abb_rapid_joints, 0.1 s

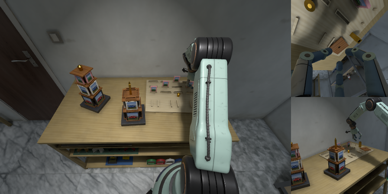R joints 44 47 76 -26 53 91, 374 -509 171, -24 -34 -91, -43 -80 41, 37, tips 0 -29 146, 22 12 146, -22 13 146. Torso joints 312. Base. Head -34 47. Camera 35 166 764, 56 -38 -74, -56 -83 0
MoveAbsJ [43.9,46.6,75.6,-26.3,53.3,90.9], vmax, fine, tool0;
g_MoveTo 37.2;
Set_thumb [0.0,-28.9,146.2];
Set_index [21.8,12.4,145.9];
Set_middle [-22.3,12.9,145.7];
Set_torso [312.2];
Set_base [0.0,0.0,0.0];
Set_head [-34.0,47.3];

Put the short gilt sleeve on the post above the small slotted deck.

MoveAbsJ [47.4,55.5,62.7,-27.8,55.9,93.1], vmax, fine, tool0;
g_MoveTo 23.3;
Set_thumb [0.0,-26.9,146.2];
Set_index [19.8,11.4,145.9];
Set_middle [-20.3,11.9,145.7];
Set_base [-0.1,-0.1,0.0];
